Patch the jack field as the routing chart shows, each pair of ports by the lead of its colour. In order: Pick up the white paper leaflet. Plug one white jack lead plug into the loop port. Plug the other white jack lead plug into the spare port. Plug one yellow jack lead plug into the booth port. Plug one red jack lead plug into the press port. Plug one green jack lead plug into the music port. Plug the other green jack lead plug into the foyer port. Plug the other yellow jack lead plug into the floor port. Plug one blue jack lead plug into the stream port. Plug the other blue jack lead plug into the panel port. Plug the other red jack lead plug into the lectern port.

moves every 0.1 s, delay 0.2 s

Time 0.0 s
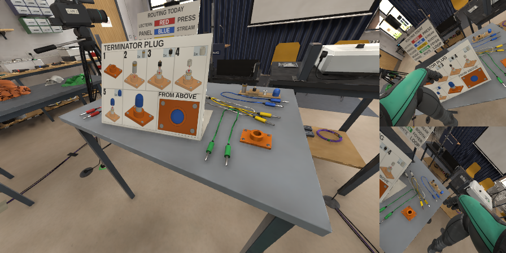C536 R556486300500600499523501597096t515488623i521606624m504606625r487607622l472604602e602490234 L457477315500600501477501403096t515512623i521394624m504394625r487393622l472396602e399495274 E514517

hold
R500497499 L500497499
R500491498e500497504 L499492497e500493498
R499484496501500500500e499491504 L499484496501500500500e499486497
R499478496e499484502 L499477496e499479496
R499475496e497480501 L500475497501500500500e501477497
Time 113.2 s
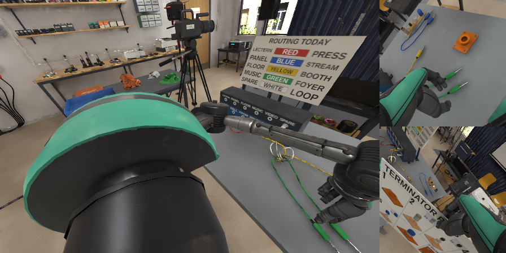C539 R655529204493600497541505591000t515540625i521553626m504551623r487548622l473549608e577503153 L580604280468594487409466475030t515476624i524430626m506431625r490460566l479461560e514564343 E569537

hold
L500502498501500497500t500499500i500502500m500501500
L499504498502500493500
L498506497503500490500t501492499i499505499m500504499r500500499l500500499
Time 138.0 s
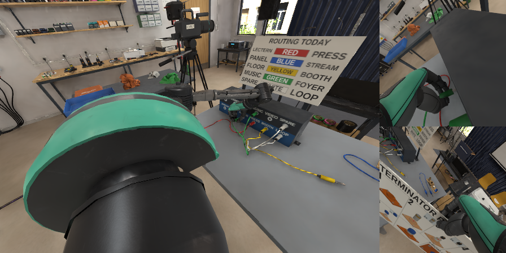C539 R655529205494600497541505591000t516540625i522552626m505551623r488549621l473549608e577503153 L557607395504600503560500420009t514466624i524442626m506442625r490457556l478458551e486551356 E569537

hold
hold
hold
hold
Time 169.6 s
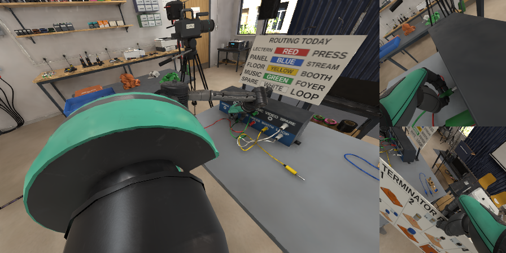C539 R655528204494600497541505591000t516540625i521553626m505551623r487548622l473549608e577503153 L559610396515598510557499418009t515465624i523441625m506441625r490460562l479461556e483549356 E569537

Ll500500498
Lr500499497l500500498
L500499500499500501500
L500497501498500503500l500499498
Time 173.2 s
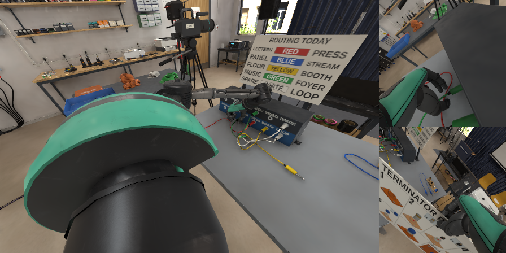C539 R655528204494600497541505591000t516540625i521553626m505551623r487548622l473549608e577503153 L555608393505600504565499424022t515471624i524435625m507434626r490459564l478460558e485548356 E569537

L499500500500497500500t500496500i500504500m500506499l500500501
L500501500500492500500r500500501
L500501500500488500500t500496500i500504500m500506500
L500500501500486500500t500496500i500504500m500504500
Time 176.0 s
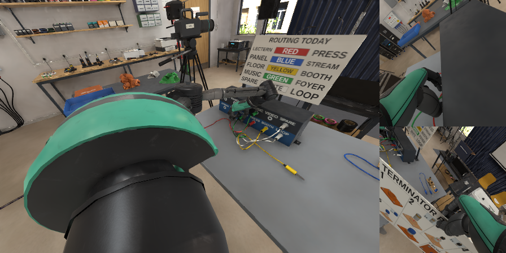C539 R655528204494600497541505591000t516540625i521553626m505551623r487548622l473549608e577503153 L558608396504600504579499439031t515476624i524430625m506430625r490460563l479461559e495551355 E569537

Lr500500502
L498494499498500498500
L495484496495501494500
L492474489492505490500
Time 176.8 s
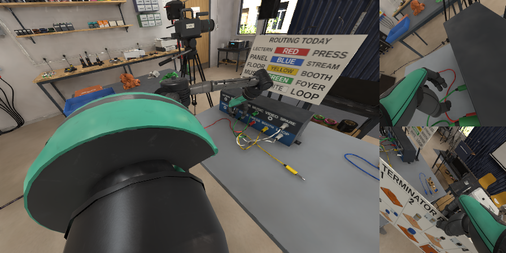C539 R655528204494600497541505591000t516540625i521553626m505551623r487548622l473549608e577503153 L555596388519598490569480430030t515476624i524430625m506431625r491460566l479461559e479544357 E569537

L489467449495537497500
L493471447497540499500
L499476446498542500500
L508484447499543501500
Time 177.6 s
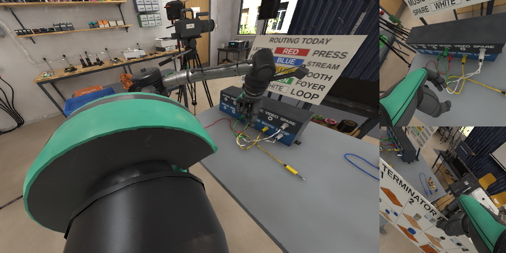C539 R655528204494600497541505591000t516540625i521553626m505551623r487548622l473549608e577503153 L556580347497596472472472408030t515476624i524430625m506431625r491460566l479461559e467539357 E569537

L544529470503538498500e536514501
L542530473506533494500e531512499
Rt499533483i497476488m500492496 L538528476508526491500
L531526480508519489500
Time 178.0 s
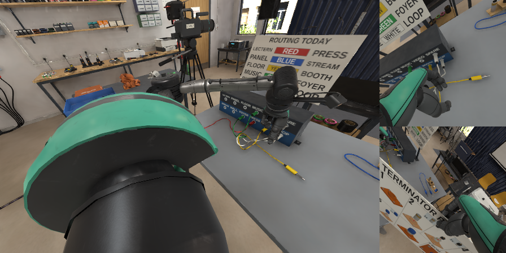C539 R655528204494600497541505591000t516540625i521553626m505551623r487548622l473549608e577503153 L573590334486597481429476434030t515476624i524430625m506431625r491460566l479461559e481544357 E569537

L525522483508514488500
Ri496478489m500493496 L518520488507509489500
L511518492505505490500
L505514496503502492500
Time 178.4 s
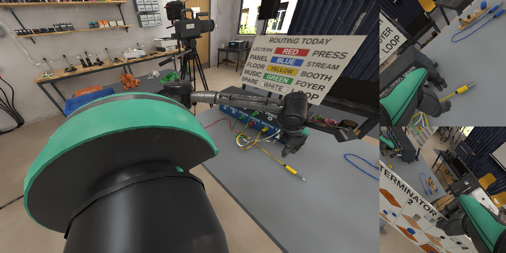C539 R655529204494600497541505591000t516540625i523552626m505551623r487549622l473549608e577503153 L584600327497600493414494450030t515476624i524430625m506431625r491460566l479461559e486549356 E569537

hold
hold
hold
hold
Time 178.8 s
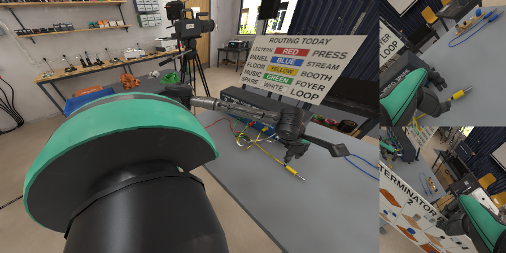C539 R655528204494600497541505591000t516540625i523552626m504551623r487549622l473549608e577503153 L586603326504600496413501451030t515476624i524430625m506431625r491460566l479461559e486551356 E569537

hold
L500501501
L500501501501500500500
hold
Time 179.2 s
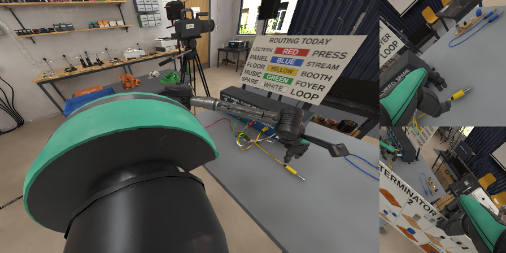C539 R655529204494600497541505591000t516540625i523552626m504551623r487549622l473549608e577503153 L586603326504600496413501451030t515476624i524430625m506431625r491460566l479461559e485551356 E569537

hold
L501506497t500497500i500503500m500503500
L503513494t500495499m500502499
L504519493t500498500i500502500m500502500
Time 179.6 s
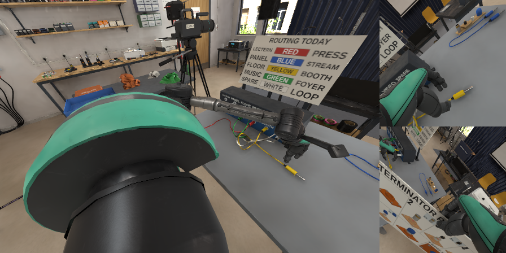C539 R655529204494600497541505591000t516540625i523552626m504551623r487549622l473549608e577503153 L586604326504600497413502451029t515475624i524431625m506431625r491460566l479461559e486551356 E569537

L505520493500501500500t500495499i499503499m500502499
L503519496t501490498i499505499m500505499r500500497l500500498
L501517497t500501500i500499500m500500501r499500500l500500501
L499513500i501498501m500498501l500500501
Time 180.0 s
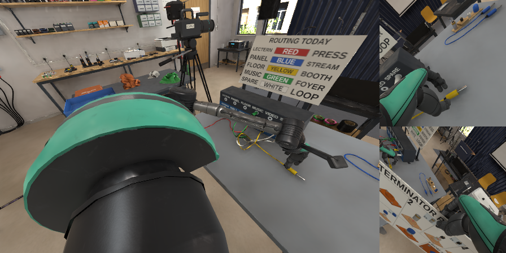C539 R655529204494600497541505591000t516540625i523552626m504551623r487549622l473549608e577503153 L588612323503600497412501452018t515469623i523436625m506435624r491460565l479461559e489555355 E569537

L499509500r500500502
hold
hold
hold
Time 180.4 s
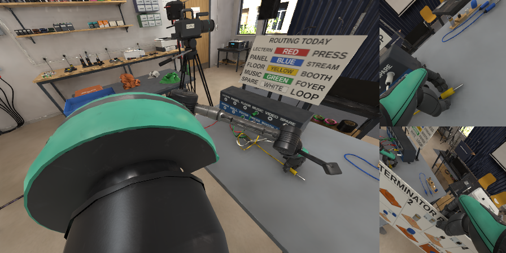C539 R655528204494600497541505591000t516540625i523552626m504551623r487549622l473549608e577503153 L588616324504600497412502452024t515472624i524434626m506434625r490460566l479461560e489556354 E569537

L500501499t500496501i500506500m500504501
L500501498
Lt500495500i500507499m500505500
Lt501493500i500506500m500506500
Lt501493500i500506500m500506500
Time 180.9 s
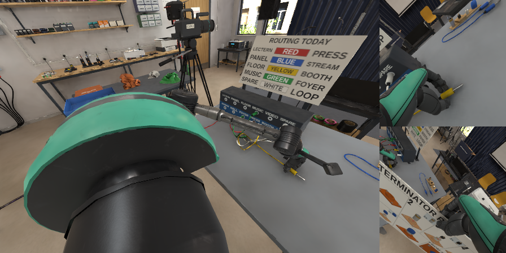C539 R655528204494600497541505591000t516540625i523552626m504551623r487549622l473549608e577503153 L588616323504600497412502452017t514470625i524439626m506437626r490460566l479461560e490556354 E569537

Li499505500m500506500
Lt501495498i499502499m500502499
Lt502487496i499505498m500504497r500500499l500500499
L500502500t503479493i498508497m499507496r500500497l501500497
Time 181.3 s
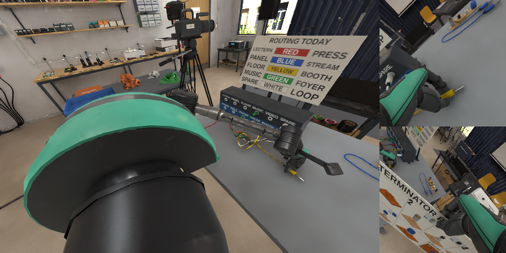C539 R655529204494600497541505591000t516540625i523552626m504551623r487549622l473549608e577503153 L588616323503600497412501452012t514469626i524443626m507442626r490460566l479461560e490556354 E569537

Lt503476491i498510496m499509495
Lt503477492m499509496r500500497l501499497
Li498511496r500500497l501500497
Lr500500497
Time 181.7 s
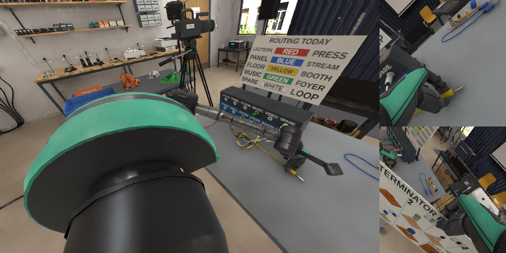C539 R655528204494600497541505591000t516540625i523552626m504551623r487549622l473549608e577503153 L588616323503600497412501452009t514467625i524443626m506442625r490460563l479461557e490556354 E569537

Rt500533483i496477488r501495498 L500495501r500500497l500500498
L499484501
L493471504500497499500r500499497l500500498
L483462509500493500500
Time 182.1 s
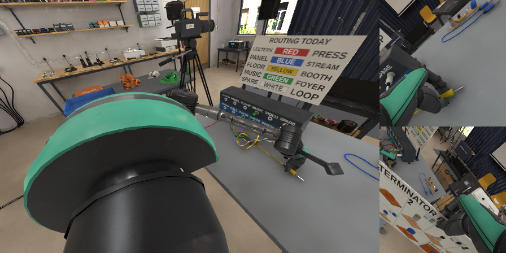C539 R655529204494600497541505591000t516540625i521552626m504551623r487549622l473549608e577503153 L588614323503600497412501452009t514467625i524444626m506442625r491460560l479460554e489556354 E569537

Ri497476487r501495498 L472459517499488501500l500499498e476476507
L462459523499483501500r499499499
L457464531499478501500
L454471537499474502500
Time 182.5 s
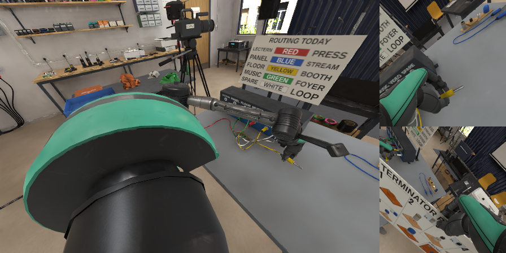C539 R655528204494600497541505591000t516540625i522552626m504551623r487548622l473549608e577503153 L578598329504600496421501439009t514467625i524444626m506442625r490459557l479460552e480547357 E569537

L455479544498471503500r500499499l500499499
L457485549498469502500
L459490553497467502500
L460494555497466502500
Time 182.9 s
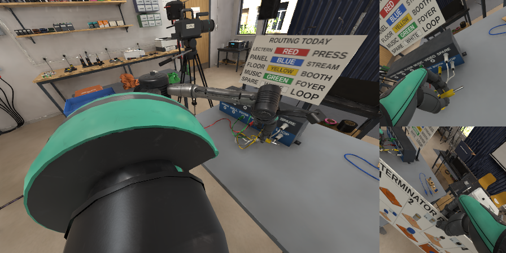C539 R655528204494600497541505591000t516540625i522552626m504551623r487548622l473549608e577503153 L560589346504600495449498414009t514467625i524444626m506442625r490458556l478459551e464539356 E569537

L461497555497465501500
L462499555498466501500
L462499555498467501500
L462498555498468501500
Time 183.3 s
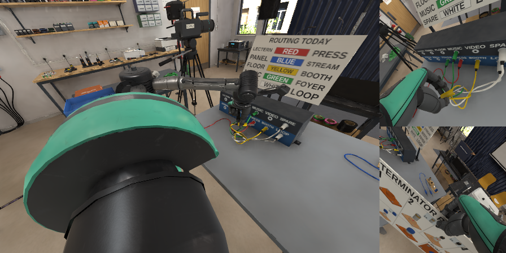C539 R655528204494600497541505591000t516540625i522552626m504551623r487548622l473549608e577503153 L545588368506600492495493400009t514467625i524444626m506442625r490458556l478459551e455535353 E569537

Ri497476488r501494497 L467498555498470500500
L475497554499473500500
L493498535499477500500
L518498505500481500500
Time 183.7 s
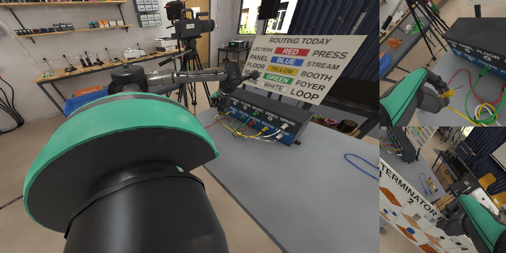C539 R655528204494600497541505591000t516540625i521553626m504551623r487548622l473549608e577503153 L532587390510599492536489407009t514467625i524444626m506442625r490458556l478459551e453533353 E569537

L534502484500486500500
L535508480500491500500
L525513487500495500500
L515516496
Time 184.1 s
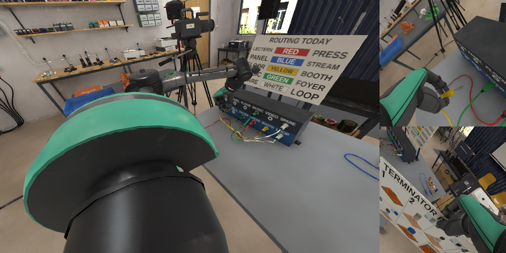C539 R655529204494600497541505591000t516540625i521553626m504551623r487548622l473549608e577503153 L542588389512599493555487417009t514467625i524444626m506442625r490458556l478459551e465540356 E569537

L506514501501499500500
L501508501
hold
hold
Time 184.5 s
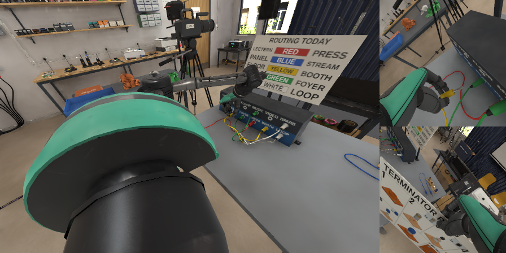C539 R655528204494600497541505591000t516540625i521553626m504551623r487547622l473549608e577503153 L546593388512599494557488419009t514467625i524444626m506442625r490458556l478459551e470543357 E569537

hold
hold
L500499500
hold
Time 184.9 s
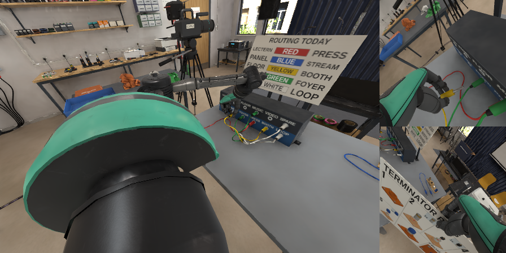C539 R655528204494600497541505591000t516540625i521553626m504551623r487547622l473549608e577503153 L546593388512599494557488419009t514467625i524444626m506442625r490458556l478459551e470542357 E569537

L500499499
hold
hold
hold
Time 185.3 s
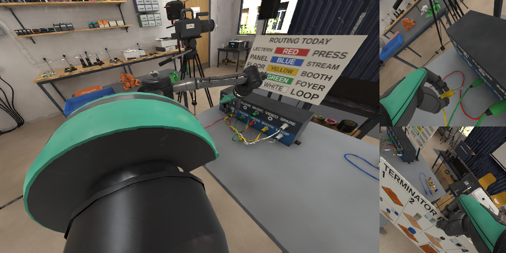C539 R655528204494600497541505591000t516540625i521553626m504551623r487547622l473549608e577503153 L546593388512599494557488419009t514467625i524444626m506442625r490458556l478459551e470542357 E569537

L505500504499499500500e507498501
L510500508499497500500
L516499513500495500500
L518500514500495501500
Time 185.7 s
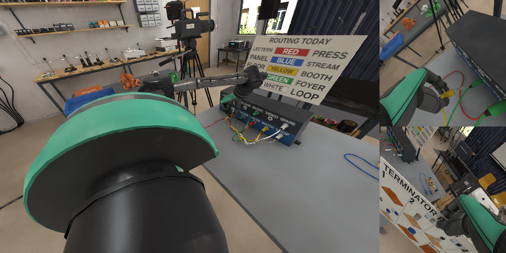C539 R655528204494600497541505591000t516540625i521553626m504551623r487547622l473549608e577503153 L548593389512599493558487420009t514467625i524444626m506442625r490458556l478459551e473542357 E569537

L518499514500496500500
L514499511500497500500
L507499507
L502499502
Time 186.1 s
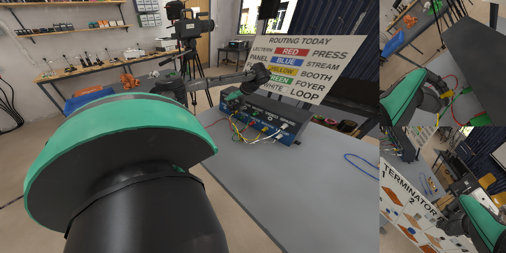C539 R655529204494600497541505591000t516540625i521553626m504551623r487547622l473549608e577503153 L555593394511599493563487423009t514467625i524444626m506442625r490458556l478459551e482545357 E569537

hold
hold
L500500500
L501500501
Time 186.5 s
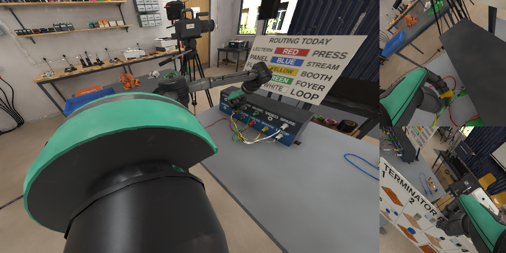C539 R655528204494600497541505591000t516540625i521553626m504551623r487547622l473549608e577503153 L556593395512599494563488424009t514467625i524444626m506442625r490458556l478459551e483545357 E569537

L502500501
L503500502
Rt499533483m500494497 L504500503
L504500503
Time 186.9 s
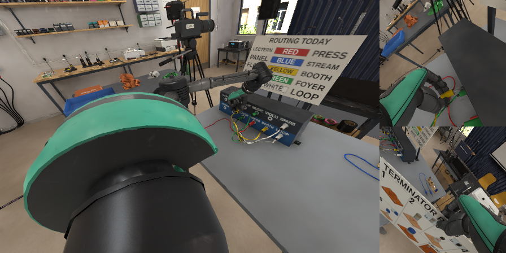C539 R655529204494600497541505591000t516540625i521553626m504551623r487547622l473549608e577503153 L556593396512599493563488424009t514467625i524444626m506442625r490458556l478459551e484545357 E569537

L504500503
hold
L501499501
Rm501495497
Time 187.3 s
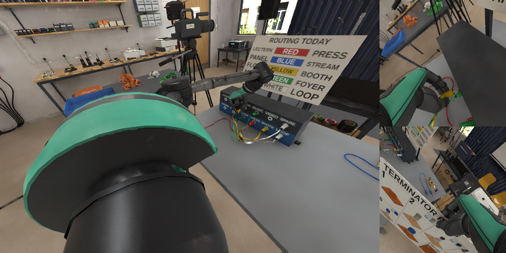C539 R655529204494600497541505591000t515540625i521553626m503551623r487547622l473549608e577503153 L558593397512599493563488424009t514467625i524444626m506442625r490458556l478459551e486546357 E569537

hold
hold
L502500501
L504500502500499500500
L505500503
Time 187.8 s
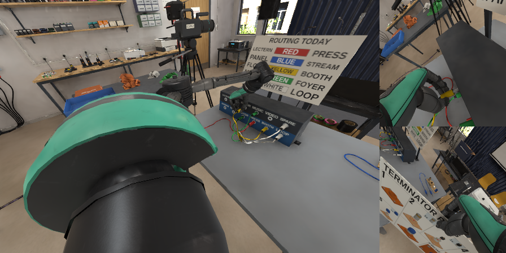C539 R655529204494600497541505591000t515540625i521553626m504551623r487548622l473549608e577503153 L558593397512599494563488424009t514467625i524444626m506442625r490458556l478459551e486546357 E569537

L505500503
L506500504500499500500
L507500504
hold
